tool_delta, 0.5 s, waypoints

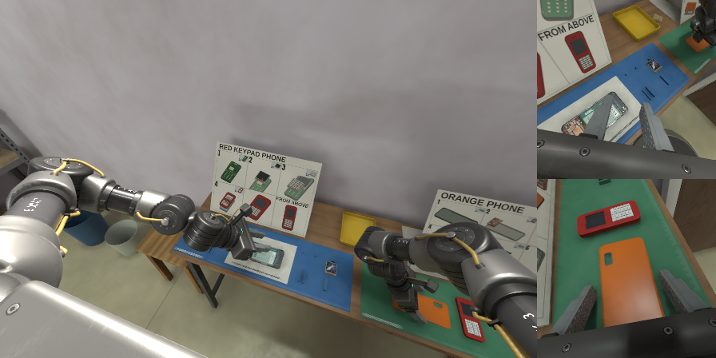R 474 759 220, 67 69 -27, -37 0 -93, 87. L -15 600 342, 66 70 26, 36 0 -93, 37. Camera 775, 0 70 71, 100 0 0

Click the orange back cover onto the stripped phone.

R499500501500500500493 L500500500
